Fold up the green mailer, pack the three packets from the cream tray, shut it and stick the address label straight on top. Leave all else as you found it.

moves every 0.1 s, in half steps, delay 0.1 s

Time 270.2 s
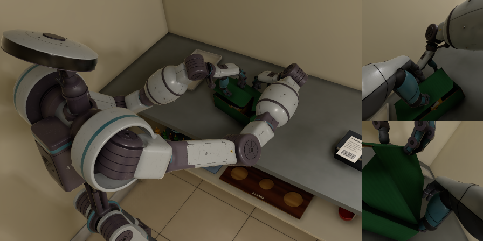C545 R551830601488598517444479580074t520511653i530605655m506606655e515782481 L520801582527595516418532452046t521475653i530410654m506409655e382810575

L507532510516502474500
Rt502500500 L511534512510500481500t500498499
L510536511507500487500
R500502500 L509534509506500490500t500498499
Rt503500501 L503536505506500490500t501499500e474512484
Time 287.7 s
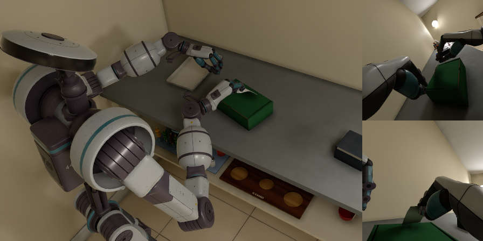C545 R522806590567548557560420497000t522549653i530562655m506562652e470826446 L506807623545588484417548530000t521451653i530436654m506437654e358788602

R494536492500496500500 L611520449505526513500
R488532490 L594520442506522511500
R486530491 L574520435504516507500
R486530491e498504488 L556528426503510505500e556502487
R489528492 L546530424503506505500
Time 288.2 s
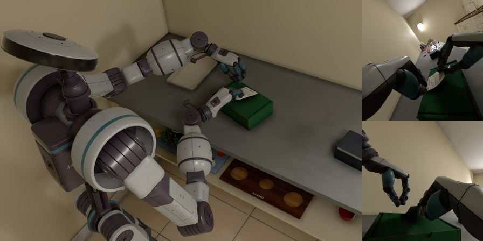C545 R519814588566548558560420498000t522549653i530562655m506562652e468827442 L527814607534592480420540546000t521451653i530436655m506437654e384786600

R495518496 L537532436504504503500
L527534452
L514536475
Rt502506498i499495498m500500501 L504534491500500500500
Rt500501500i500498499m500500501 L502530499t501495499i499505498m500501499
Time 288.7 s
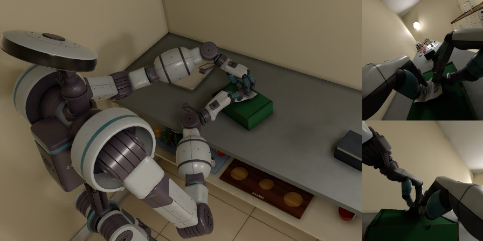C545 R518816588566547559560420498000t522550652i530564655m506562653e468827441 L533820597533592481421538548000t521448652i530434655m506437654e389788596

Rt500499500i500499500m500501500 Lt501494499i499508498m500502499
Rt500498500i500499500 L504524500i499508497
Rt499497500m500501499 Lt501497499
Rt499496500i500498499m500501499 Li500508497
Rt499493501i500500499m500503500 Lt500498499
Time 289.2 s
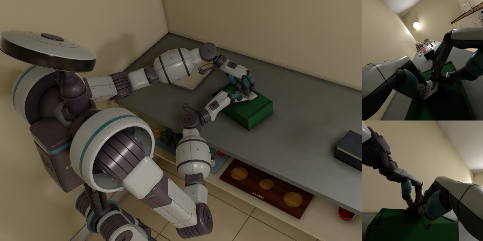C545 R518817587566547559560420498000t522550652i531566656m506563652e468827441 L532820597532593480421538548000t521445651i530433655m506437654e389789596

Rt499488501i499508499m500508501 Lt500499499i500507498
Rt499483502i500516497m500512502 Lt500499499
Rt499487501i499517495m500510501 Lt500500499
Rt500496500i499510498m500506501
Rt500502500i500501502m500503501 Li500506498
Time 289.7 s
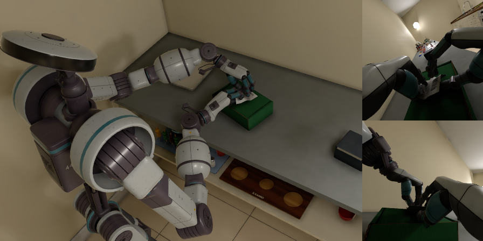C545 R518817587566548558560420498025t521534653i530583653m506577654e468827441 L533821597532593480421538548000t521445649i531434655m506437654e389789596

Rt500503500i500496502
Rt500503500i500496501
R504500503 Lt499500500i499505498
R504498503
R504498503
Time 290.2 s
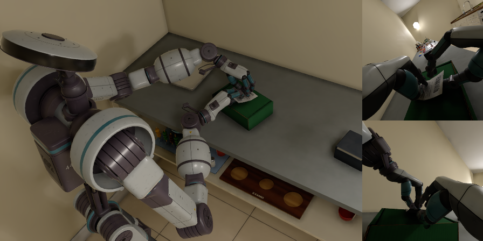C545 R518816588566548558560420498020t521538653i530578654m506578655e468827441 L533821597532593481421538548000t521446649i532434655m506438654e389789596

R503496501 Lt499501500i500504498
R503496501
R503496501
R504496503 Lt499500500i499505499
Lt500499501
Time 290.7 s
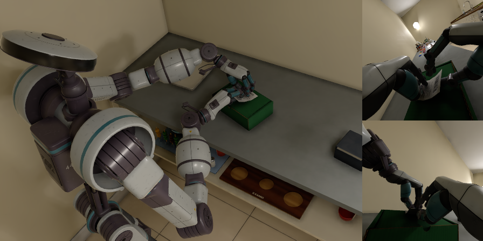C545 R518815588566547558560420498020t521538653i530578654m506578655e468827441 L533821597533593481421538548000t521446649i532434655m506438654e389789596

Li498506498
Lt500498501
hold
Li499507497
Lt501498500
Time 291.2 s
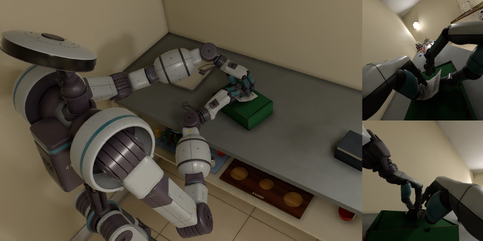C545 R518815588566547559560420498020t521538653i530578654m506578655e468827441 L533820597533593481421538548000t521445650i531434655m506437654e389789596

Li499508497
R505504502
hold
R505504502
hold
Lt500499500i499508498
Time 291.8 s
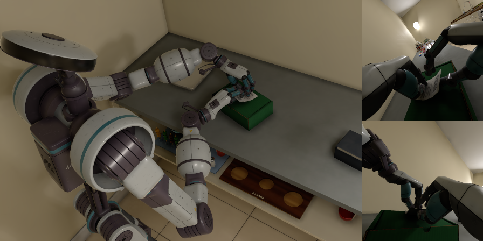C545 R519815588566547559560420498020t521538653i530578654m506578655e468827441 L533821597533593481421538548000t521444650i531433655m506437654e389789596

Li499507498
R499502498 Lt500500499
R491502491
R485504485 Li500506498
R483504484 Lt500499500
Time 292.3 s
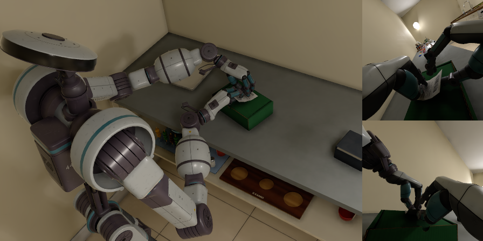C545 R517815586566547559560420498020t521538653i530578654m506578655e467828439 L533821597533593481421538548000t521445649i531434655m506438654e389789596

R479504481 Lt500499501i499507498
R474502480 Lt500498501i499507497
R472502476e490504476
R471504474e490504476 Li499507497
R476504481e492502480 Lt501499500
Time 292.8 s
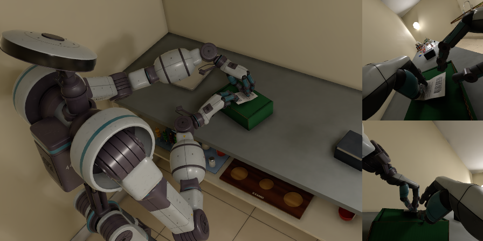C545 R509815580566547559560420498020t521538653i530578654m506578655e464829434 L533821597533593481421538548000t521444650i531433655m506437654e389789596

R488504490 Lt501499500i498508497
Lt501498501i498509497
hold
hold
R527490466t500498500i500502500m500503500 L502520499501496502500t501499500
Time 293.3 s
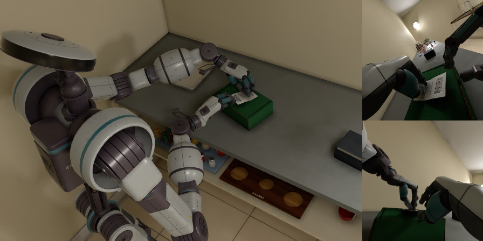C545 R508815579566547559560420498020t521538653i530578654m506578655e464829433 L533820597533592481421538548000t521443650i530432656m506437654e389789596

R553476428t500494500i500506500m500506500 L504520498501494502500
R569466403t500491500i500509500m500509500e547482404 L504520498500492500500
R569466403t500489500i500510500m500510500e550476405 L504520498500492500500
R567468407t500489500i500510500m500511500e547470404 L502520499498492501500
R565466408t500489500i500511500m500511500e544466406 L502520499499492503500
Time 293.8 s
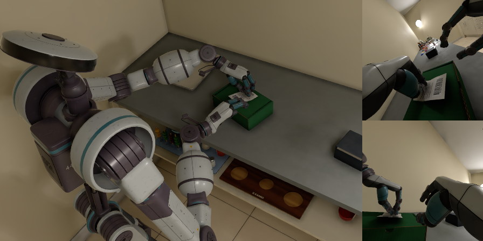C545 R522808558565548559560420498045t521525653i530591654m506591655e473824412 L533821596534593482418538543000t521443650i530432656m506436654e386790596

R565466408t500489500i500511500m500511500e542460406 L502520499500492500500
R560472415t500489500i500511500m500511500e538460413 L502520499500492500500
R540480446500500500500t500492500e523472445 L502520499500494500500
R517494480
R505502502
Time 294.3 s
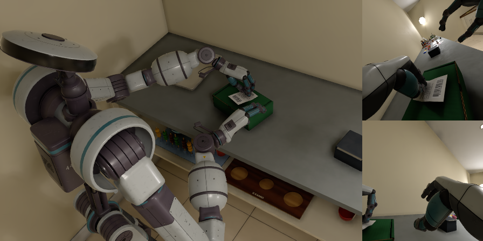C545 R533801541565548559560420498073t521511653i530605654m505605655e481816395 L533821596535592484416538539000t520443650i530432656m506436654e384791596

hold
hold
hold
R480514531498506505500t500504500i500498500m500498500
R458524562496512509500t500508500i500494500m500495500
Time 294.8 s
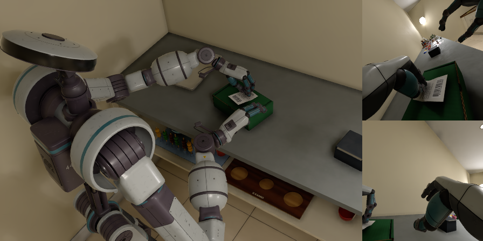C545 R533802542566548558561421498073t521512653i530605654m505605655e479818397 L533821596535592484416538539000t520443650i530432656m506436654e384791596

R442528584493514513500t500510500i500491500m500491500e441554616
R444526583493514513500t500511500i500490500m500490500e445542616
R445528580494514514500t500510500i500489500m500489500e441534613
R446530578494514514500t500509500i500489500m500489500e437530613
R451526575493514513500t500509500i500489500m500489500e457518603
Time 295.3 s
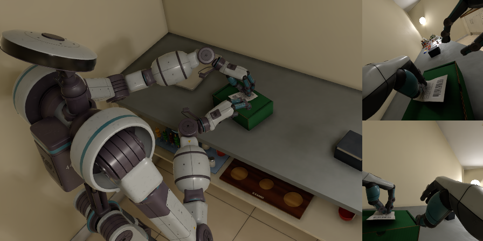C545 R517809564566559546569428493038t521528653i530587654m506588655e464829426 L533821596535592484416538539000t521443650i530432656m506436654e384791596

R457526569495512512500t500509500i500490500m500490500e490504590
R475520556t500508500i500496500m500495500e508494568 L503518501
R491520543498504505500t500503500i500496500m500496500e503496546
R503518532t500499500i500499500m500499500
R505516531t500503499i500496499m500497499
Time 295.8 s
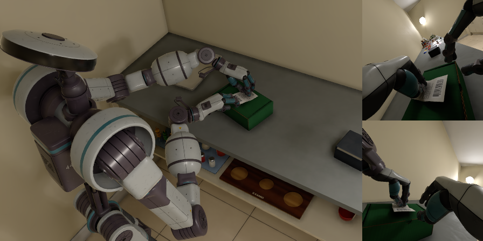C545 R512813575566563541572431490023t521536653i530579655m506579655e463829442 L533821596535592484416538539000t521443650i530432656m506436654e385791596

R508516528t500501500i500499500m500499500
R508516528t500502500m500499500
R508516528t500504499i500498500m500498500
R508516528t500501500i500501500m501500500
R506510520i500501500m500501500
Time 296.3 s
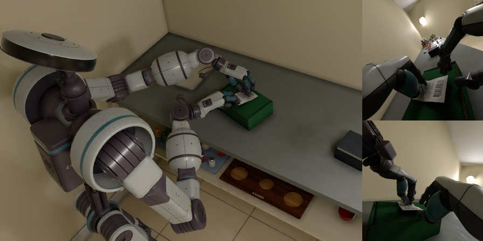C545 R513817582566563542572431491018t521539653i530578654m506578654e462828448 L533821596535592484416538539000t521443650i530432656m506436654e385791596

Rm500501500
hold
hold
hold
R506508503
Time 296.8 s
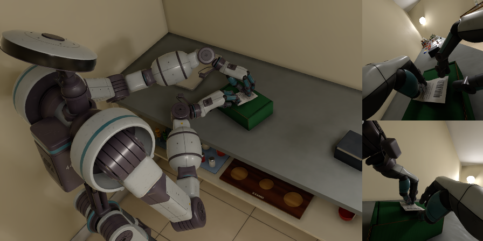C545 R513817582566563542572431491020t521538653i530578654m506578654e462828449 L533821596535592484416538539000t521443650i530432656m506436654e385791596

R510512506
R514512511
R517510511
R520508512t500497501
R522506511t499496501
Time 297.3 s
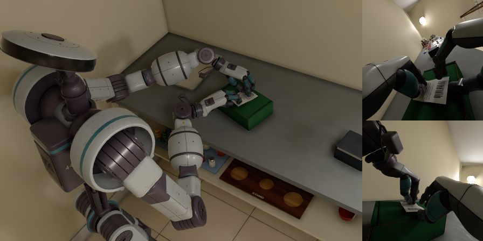C545 R516818584566563542572431491017t522541653i530578654m506578654e463827450 L533821596535592484416538539000t520443650i530432656m506436654e385791596

R522504511t499495501e515494508
R519502510t499494501
R514502509
Rt499494501
hold
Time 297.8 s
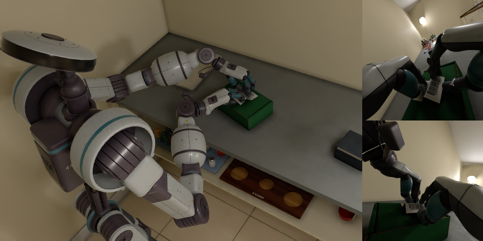C545 R519818586566563542572431491019t521539653i530578654m506578654e465827451 L533821596535592484416538539000t520443650i530432656m506436654e385791596

hold
R503498501501500497500
R503492501503500496500t499494501
R503486501503500494500t499495501
R503482501505500493500t500499500
R504484503506500490500t501503500
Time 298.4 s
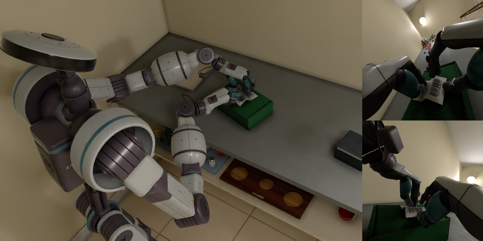C545 R519815586568560543570429489024t520533654i530578654m506578654e466826451 L533821596535592484416538539000t521443650i530432656m506436654e385791596

R504486503507500487500t501504499
R505488504507500487500
R506490503507500487500t500502500
R506492503508500489500
R507494505508500489500
